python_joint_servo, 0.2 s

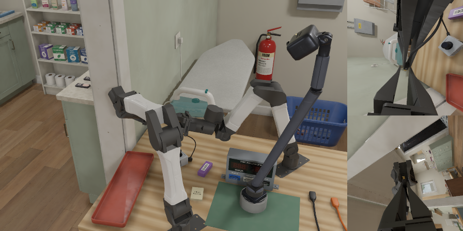R joints 53 19 127 -72 86 -71, 406 109 237, 53 81 27, -11 38 -92, 10. L joints 3 12 87 49 33 37, 424 121 241, 24 -86 -46, -12 44 -89, 22. Camera -627 822 993, 69 -51 -51, -60 -80 -2
right.servo_j([0.927, 0.338, 2.214, -1.257, 1.508, -1.242])
right.gripper.move(0.010)
left.servo_j([0.058, 0.212, 1.524, 0.847, 0.571, 0.638])
left.gripper.move(0.022)

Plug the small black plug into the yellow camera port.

right.gripper.move(0.000)
left.servo_j([0.055, 0.213, 1.514, 0.866, 0.566, 0.627])
left.gripper.move(0.026)
